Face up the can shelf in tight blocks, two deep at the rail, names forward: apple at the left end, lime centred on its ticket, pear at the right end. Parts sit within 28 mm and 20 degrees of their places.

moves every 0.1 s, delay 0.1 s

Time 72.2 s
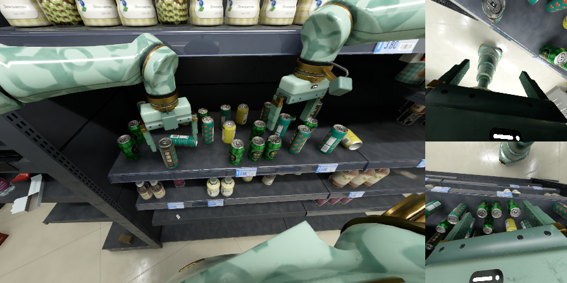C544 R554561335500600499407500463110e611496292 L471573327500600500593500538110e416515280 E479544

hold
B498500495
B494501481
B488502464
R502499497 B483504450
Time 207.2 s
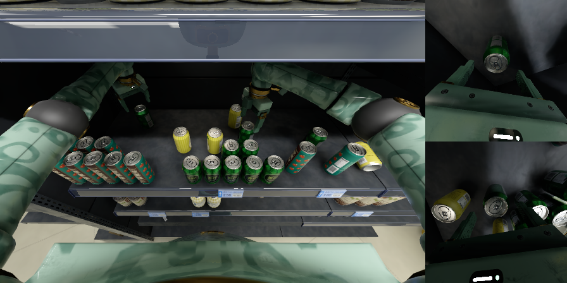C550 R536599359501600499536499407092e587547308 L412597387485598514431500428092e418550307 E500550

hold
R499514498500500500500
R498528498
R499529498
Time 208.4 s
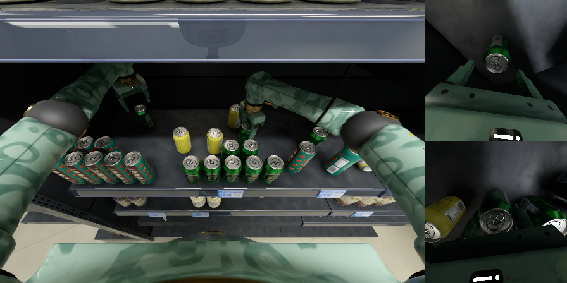C550 R536612358501600499537498407065e586555307 L412597387485598514431500428092e418550307 E500550

R502471498501497500500
R505469494501492500500
R508475491500486500500
R512485489499477500500
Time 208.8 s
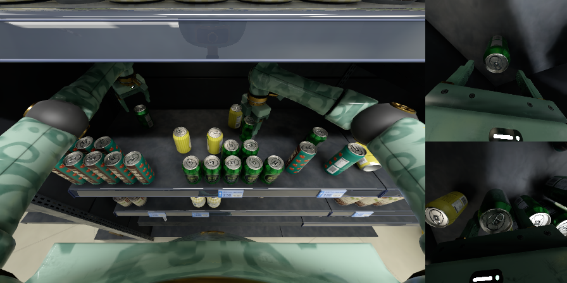C550 R538601356501600500547499412065e590549307 L412597387485598514431500428092e418550307 E500550

R514493487499469500500
R513498486500466500500
R512499487500465500500
R511499488500467500500
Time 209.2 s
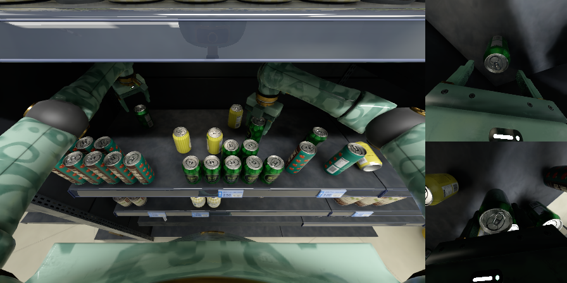C550 R544600351501600499588498452065e597551303 L412597387485598514431500428092e417550307 E500550

R509499489500469500500
R508498490500470500500
R508499490500471500500
R507498490500473500500
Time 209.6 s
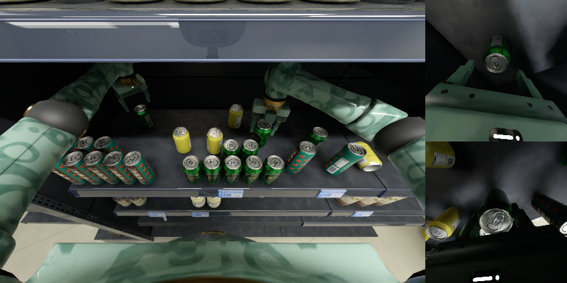C550 R548600347501600500600499490065e601554300 L412597387485598514431500428092e418550307 E500550

R507499490500474500500
R506498489500474500500
R506499489500474500500
R505499489500475500500
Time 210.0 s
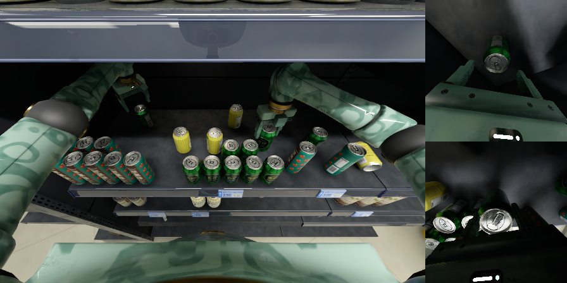C550 R551600343501600500595499531065e605557297 L412597387485598514431500428092e418550307 E500550

R504499487500476500500
R504498486500476500500
R503499485499478500500
R502504486499482500500
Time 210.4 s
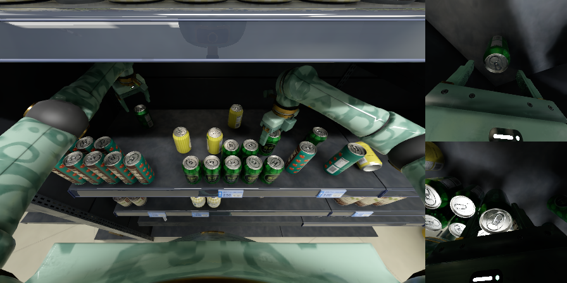C550 R553600336501600499576500565065e608559294 L412597387485598514431500428092e417550307 E500550

R501510489500487500500
R500517493500493500500
R500521496
R500513498500499500500
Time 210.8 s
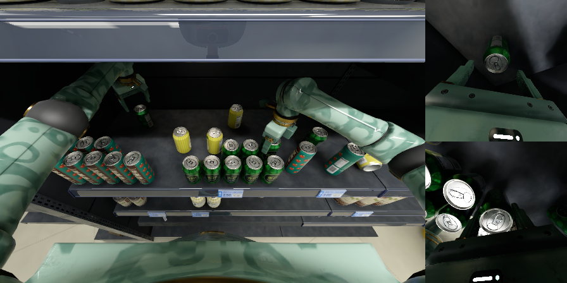C550 R553608334501600499569500572065e609564290 L412597387485598514431500428092e418550307 E500550

R500503499
hold
hold
R499504499
R499509498
